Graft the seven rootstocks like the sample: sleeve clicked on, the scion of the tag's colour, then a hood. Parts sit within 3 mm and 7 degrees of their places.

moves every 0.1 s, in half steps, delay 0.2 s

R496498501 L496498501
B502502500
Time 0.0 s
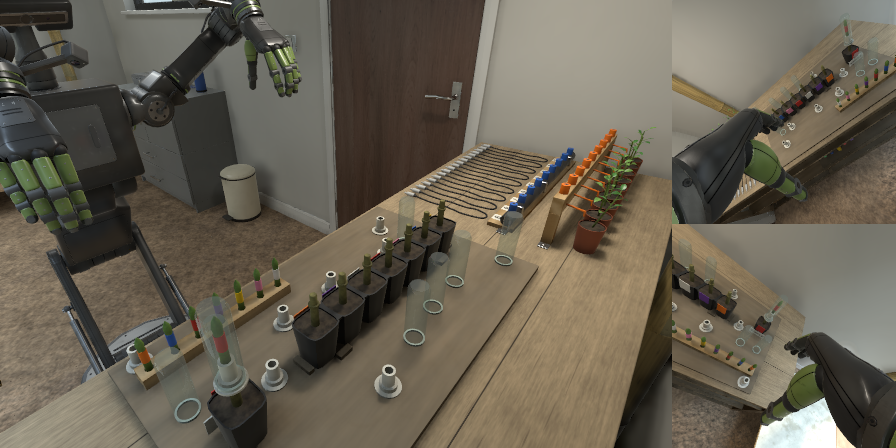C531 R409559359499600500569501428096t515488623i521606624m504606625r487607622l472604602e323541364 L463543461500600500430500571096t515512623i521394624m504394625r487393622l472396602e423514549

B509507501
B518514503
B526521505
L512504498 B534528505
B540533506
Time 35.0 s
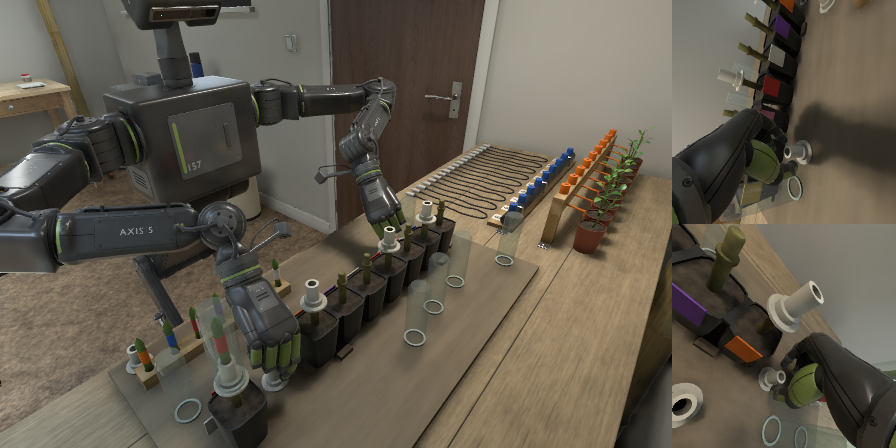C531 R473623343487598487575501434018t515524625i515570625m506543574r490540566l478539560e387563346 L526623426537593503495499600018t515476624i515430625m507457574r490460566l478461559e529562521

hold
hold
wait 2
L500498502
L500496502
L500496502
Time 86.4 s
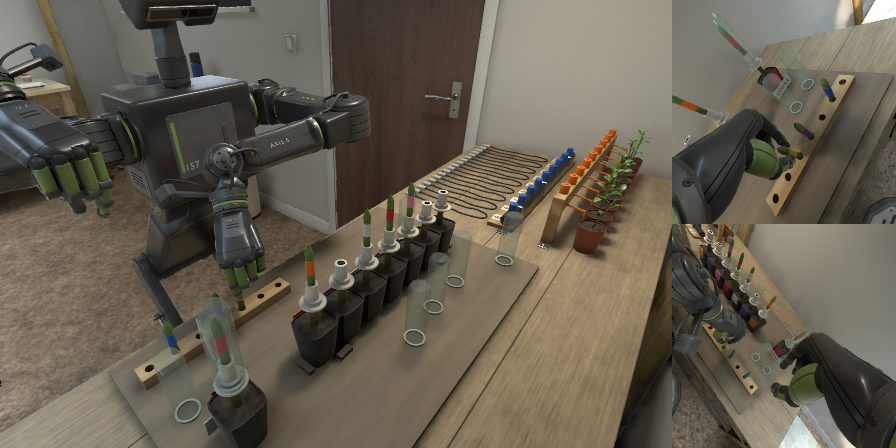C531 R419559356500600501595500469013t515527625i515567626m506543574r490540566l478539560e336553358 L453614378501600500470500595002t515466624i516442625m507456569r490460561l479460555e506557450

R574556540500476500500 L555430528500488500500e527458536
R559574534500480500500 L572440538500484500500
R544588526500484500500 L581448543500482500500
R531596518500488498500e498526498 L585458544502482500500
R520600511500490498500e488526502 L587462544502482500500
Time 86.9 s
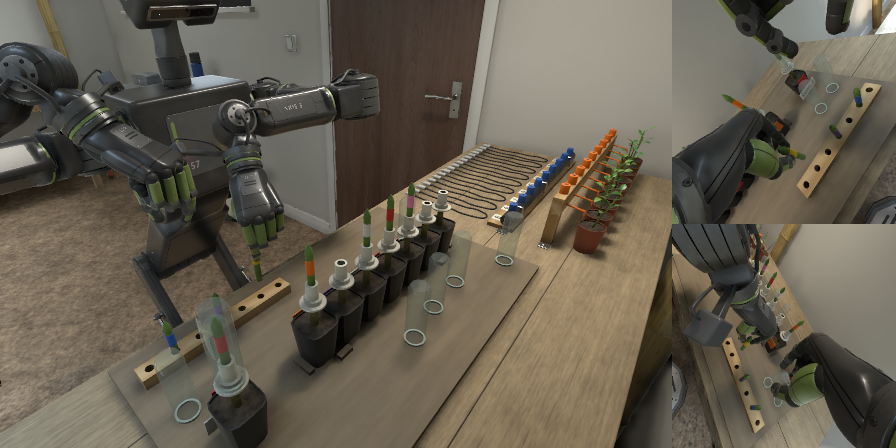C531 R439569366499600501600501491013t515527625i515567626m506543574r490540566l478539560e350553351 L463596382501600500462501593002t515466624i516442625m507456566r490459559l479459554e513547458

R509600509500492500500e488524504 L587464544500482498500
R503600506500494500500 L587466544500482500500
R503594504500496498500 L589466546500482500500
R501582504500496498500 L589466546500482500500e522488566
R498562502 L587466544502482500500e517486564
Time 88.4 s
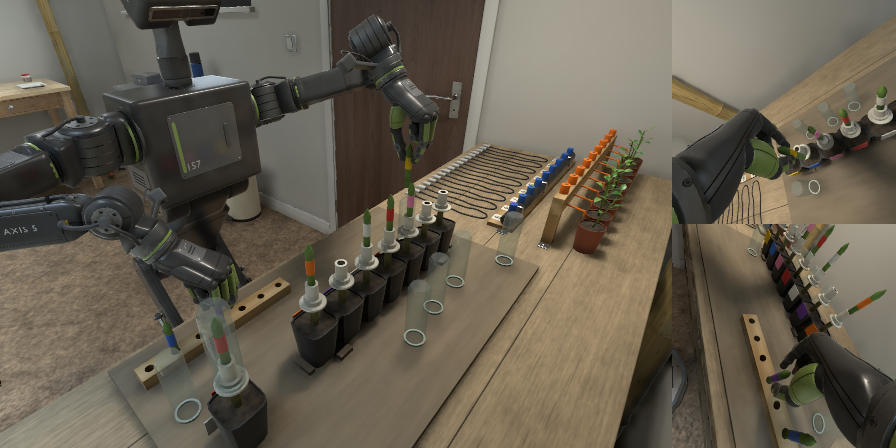C531 R446615370499600501600501505013t515527625i515567626m506543574r490540566l478539560e348564352 L535568417500600501421500561002t515466624i516442625m507456566r490459559l479459554e528541507

L559530530500488500500
L537542519500490498500
L516536510
L503526506500498500500
hold
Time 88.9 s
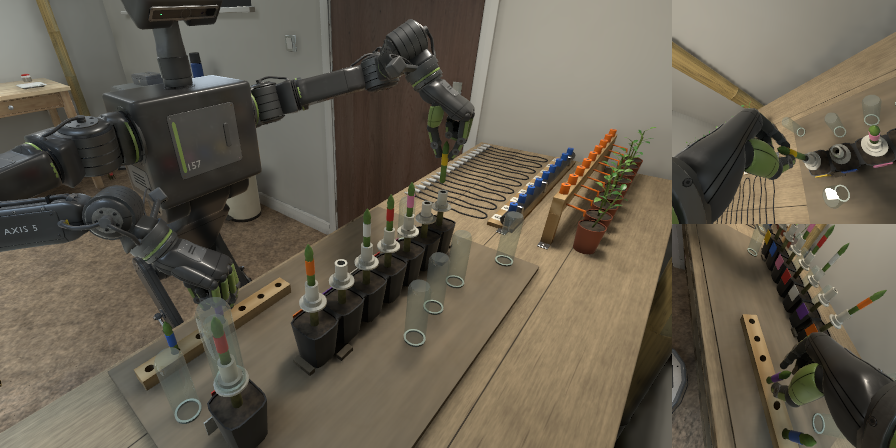C531 R446615370499600501600501505013t515527625i515567626m506543574r490540566l478539560e348564352 L555571427500600501413500549002t515466624i516442625m507456566r490459559l479459554e529545514

L498502500
hold
hold
hold
hold
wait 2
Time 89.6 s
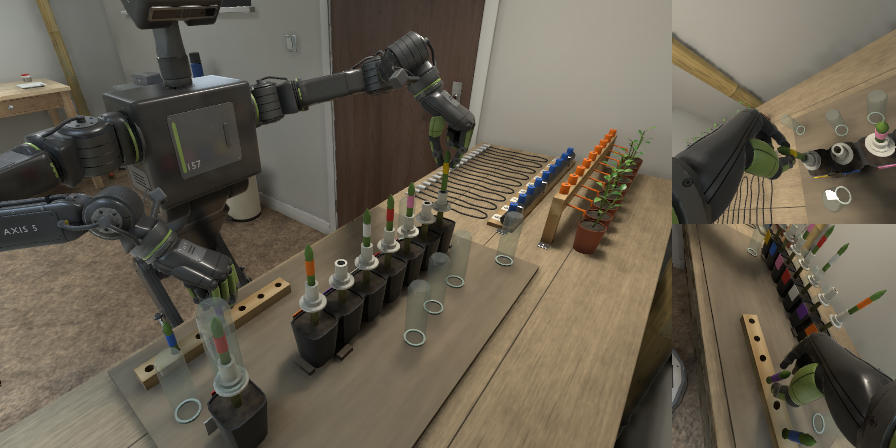C531 R446615370499600501600501505013t515527625i515567626m506543574r490540566l478539560e348564352 L556575428501600501412500547002t515466624i516442625m507456566r490459559l479459554e529546514

R498498500
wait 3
L496502501
L496506501
L498508502
L500510502
L498510502
L498510502
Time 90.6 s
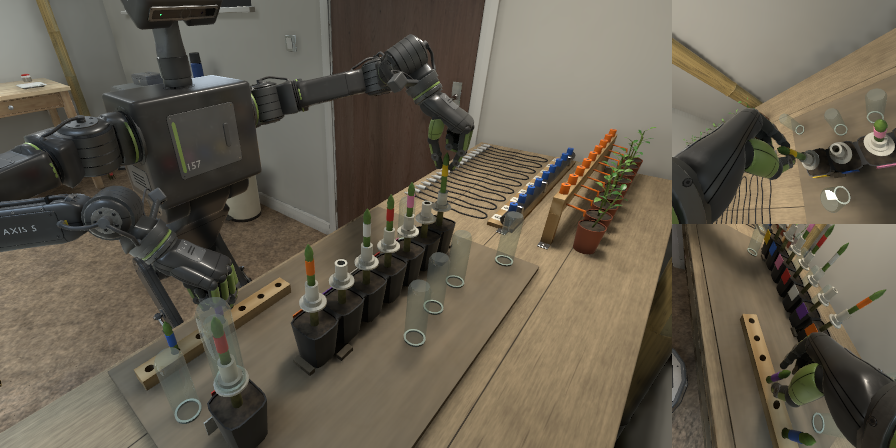C531 R446615370499600501600501505013t515527625i515567626m506543574r490540566l478539560e347564352 L556577428501600501412500547002t515466624i516442625m507456566r490459559l479459554e529547514

L498508502
L498508502
L498510502
L498510502
L500506502
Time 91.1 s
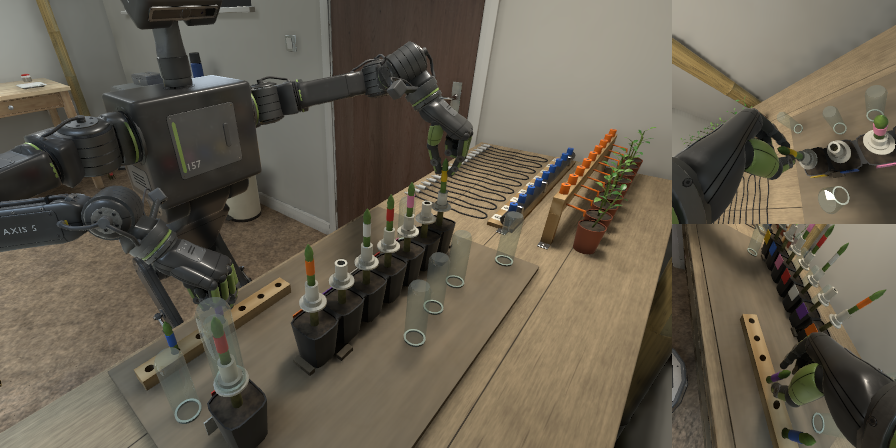C531 R446615370499600501600501505013t515527625i515567626m506543574r490540566l478539560e347564352 L556580428501600501412500547002t515466624i516442625m507456566r490459559l479459554e529548515

hold
L498498502
hold
Rt500503500i500497500 Li501505499r500499500
R500500502t500506500i500495500 Lt500497499i500502499
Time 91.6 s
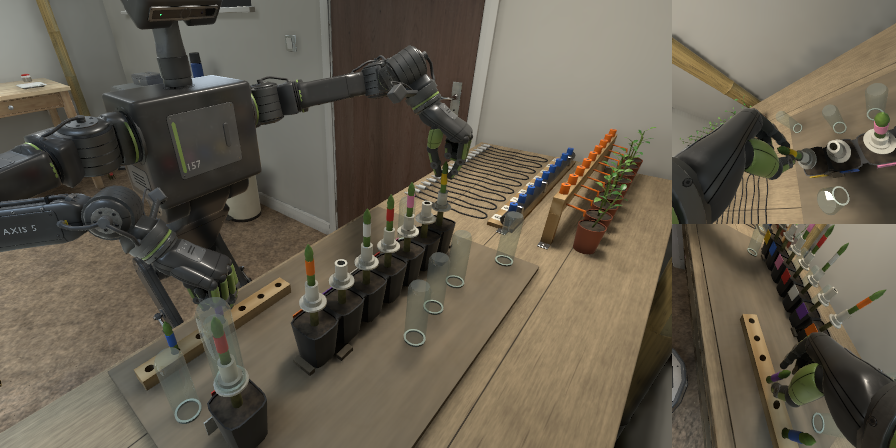C531 R446615370499600501600501505013t515527625i515567626m506543574r490540566l478539560e347564352 L556582428501600501412500547002t515466624i516442625m507456566r490459559l479459554e529549515

Ri500494500 L498494502t500501500i500499500r500501500e498488500
Rt500506500i500494500 L498484500t500503500i500498500r500501500e498486498
Rt500505500i501494500 L498472500500502498500t500505500i499496500
Rt500505500i501494500 L498454498500506498500t500513500i499486500m500500502r500500502l500500502
Rt500502499i500497499 L497436492500512500500t500516500i499482500m500501505r500500503
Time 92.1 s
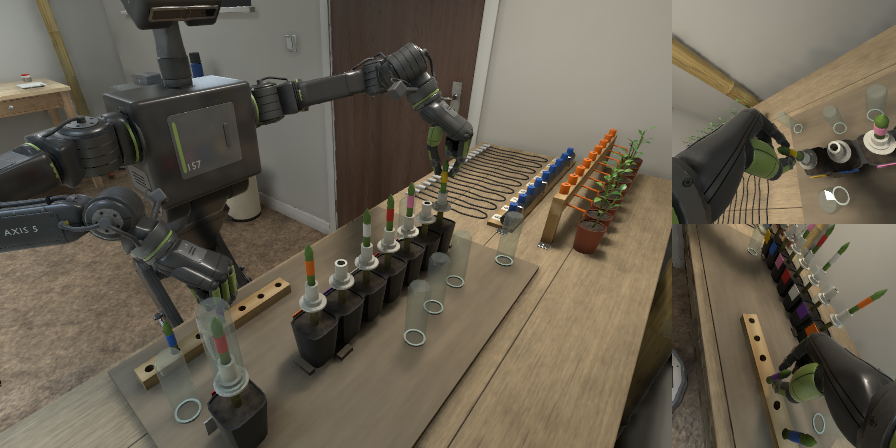C531 R446615370499600501600501505004t515533625i515561626m506543574r490540566l478539560e348564352 L556580428501600501412500547005t515468625i516441626m507456566r491459559l479459554e529547515

Rt501506498i501494498m500500498r500501498l500501499 L490440473500520500500t500512500r500500504
Rt501507497m501500497r500500497l501500497 L485456454500528500500m500500505r499499503l500500502
Rt501508498i501493498 L481476440500534500500r499500502
Rm500500497r500500497l501500497 L481490436500536500500m500500503r500500502l500500502
Rt500507498m500500497r500500497 L480500434498538500500
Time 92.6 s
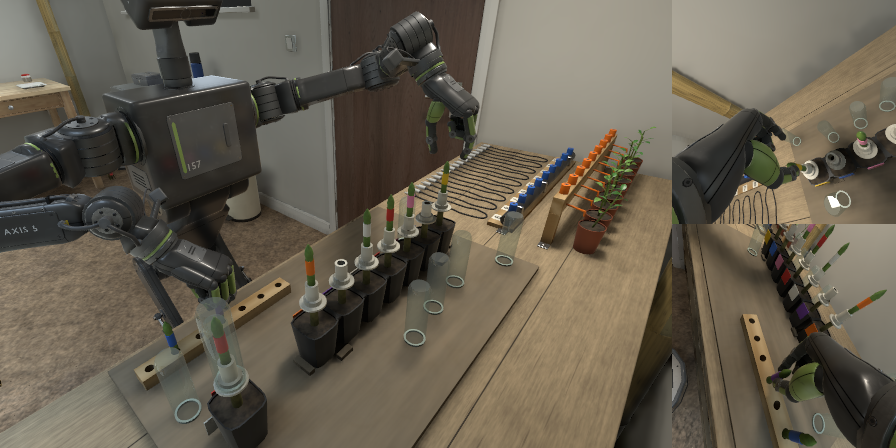C531 R446615370499600501600501505002t515535624i516559626m506543572r490540564l479539558e348564352 L554567420501600501422500562029t515484625i515423626m507456572r490459563l478459557e529543510

L481506436498538500500r500500502l500501501
R498484502m500500497r500501498l500501498 L483510438498536498500e495502454
R498462502 L481514436498536498500
R504434501500502500500 L481522436498538500500l501501501
R510412501500504500500m500501498r500501499 L481536438500538500500
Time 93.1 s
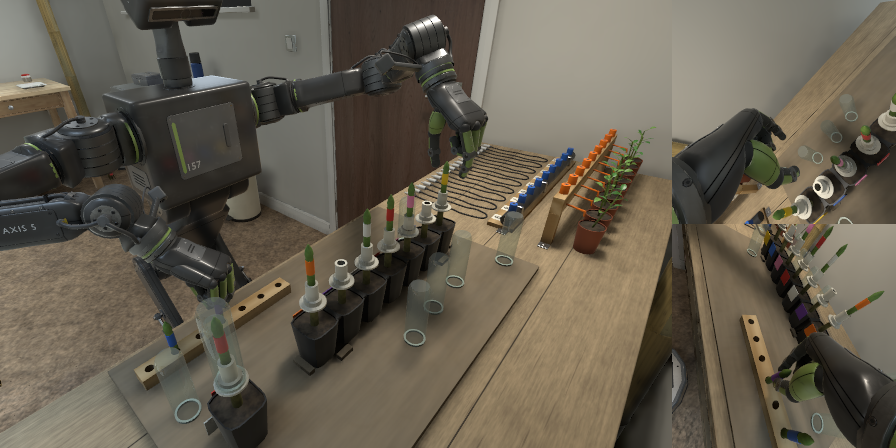C531 R446613370499600501600501505001t515535624i516559626m506544568r490540561l479540555e347564352 L550568402502600501448500586030t515484625i515422626m507457574r490459566l478460558e528543497

R528404500500506500500 L483552440500536500500
R549410501500508500500 L486568445498534500500
R567420500500510500500e584466478 L489584455498532500500
R579428499500510500500 L489594467498528500500
R587436498500510500500 L493590483498520498500
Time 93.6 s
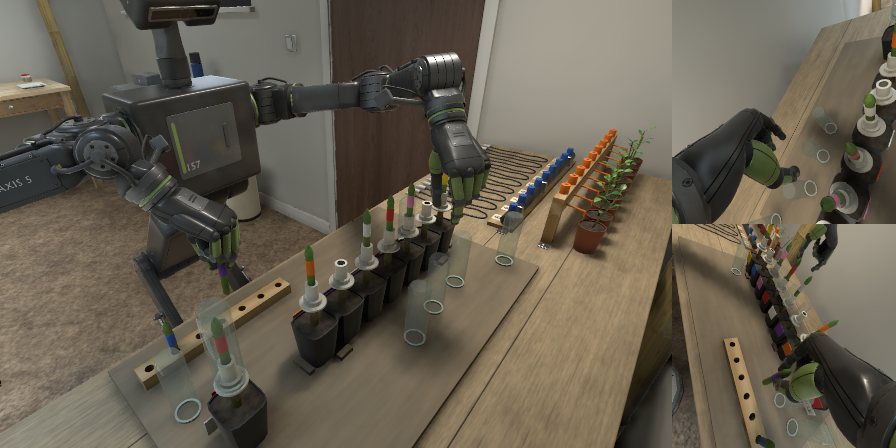C531 R454590369500600501600500499002t515535624i516559626m506545566r490541560l479540554e356559349 L545582385502600501480500598030t515484625i515422626m507457574r490459566l479461559e526551482

R589444499500512500500 L497578492500514498500
R591446499498512500500 L498558498500508500500
R593450499498512500500 L498536502498504500500
R593458499500512498500 L499518504e502506498
R591470497500512498500e586472522
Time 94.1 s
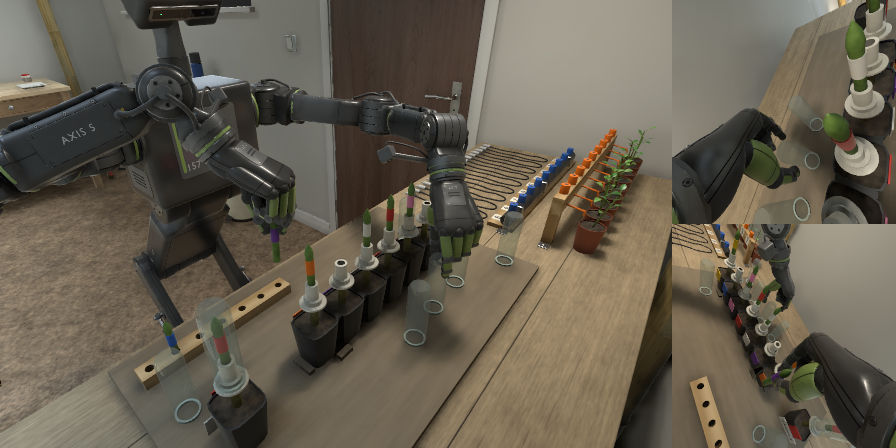C531 R478575368499600501599501489002t515535624i516559626m506545566r490541560l479540554e382550347 L544604380502600500495500600030t515484625i515422626m507457574r490459566l479461559e525563477

R578490497498510498500 L498496502500500500500
R562510497498508498500 L498496502
R538528499500506498500
R516532500500504498500
R502520500
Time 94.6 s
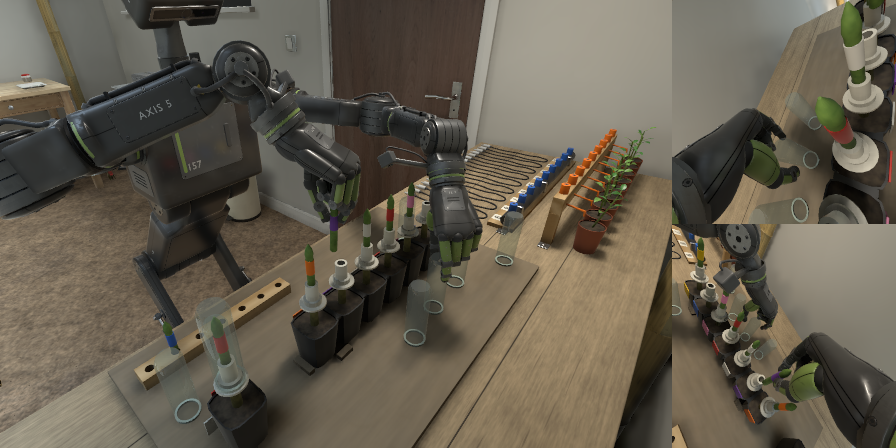C531 R499572367499600500598501480002t515535624i516559626m506545566r490541560l479540554e404544352 L544605381502600500496500600030t515484625i515422626m507457574r490459566l479461559e525564478

hold
R496500503
hold
Rt502507498
hold
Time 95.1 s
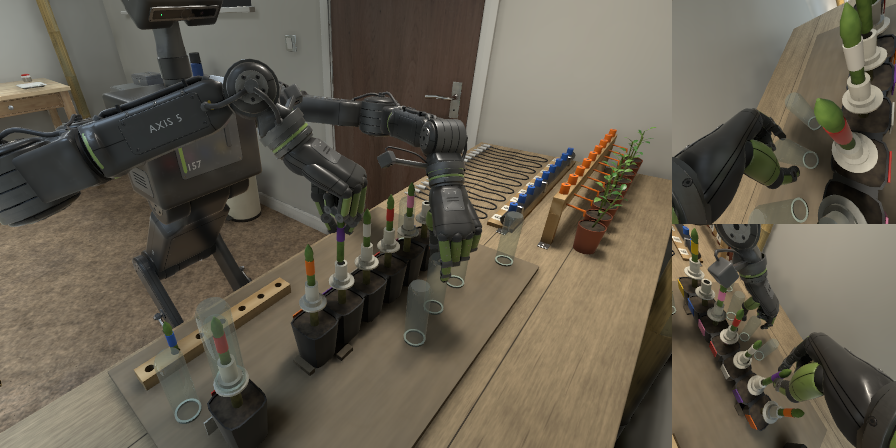C531 R501576367500600500598500479002t515535624i516559626m506545566r490541560l479540554e405547352 L544605381502600500496500600030t515484625i515422626m507457574r490459566l479461559e525564478

hold
hold
R496498501499500494500
R494502503501500492500
R494506503
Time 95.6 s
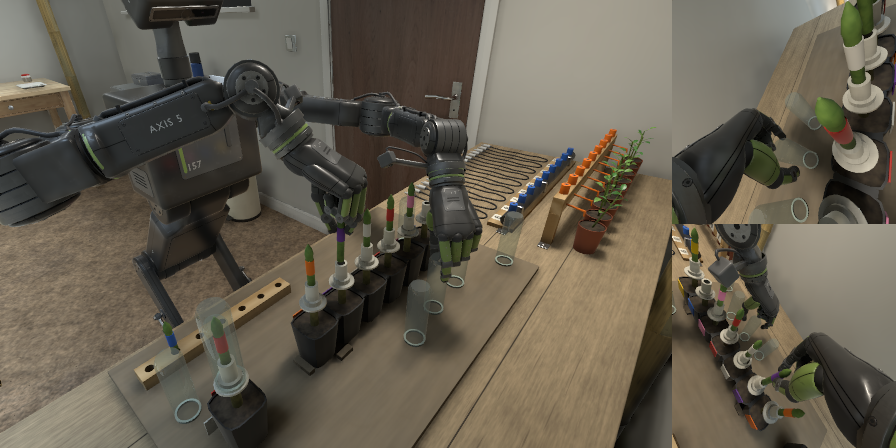C531 R501576367500600500598500479002t516535624i516559626m506545566r490541560l479540554e405547352 L544605381502600500496500600030t515484625i515422626m507457574r490459566l479461559e525564478

R496508501500500498500
R498508500
R498508502
R498508502
R498508502
